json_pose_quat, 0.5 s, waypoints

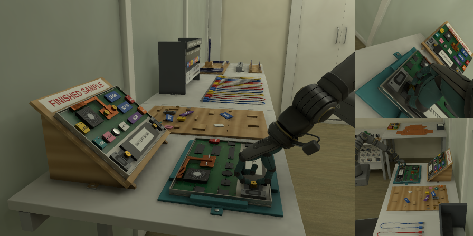R 494 292 786, 0 0 -100, 98 -17 0, 4, tips 13 26 91, 17 49 92, 6 38 59. Base. Camera 622 885 1124, 6 -95 -30, -100 -6 -1
{"arm": {"position": [0.494, 0.292, 0.786], "rotation": [0.000, 0.766, 0.643, 0.000], "gripper": 0.004, "thumb": [0.013, 0.026, 0.091], "index": [0.017, 0.049, 0.092], "middle": [0.006, 0.038, 0.059]}, "base": [0.000, 0.000, 0.000]}

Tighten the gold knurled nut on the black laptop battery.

{"arm": {"position": [0.494, 0.293, 0.785], "gripper": 0.010, "thumb": [0.012, 0.023, 0.090], "index": [0.018, 0.053, 0.092], "middle": [0.006, 0.038, 0.058]}}
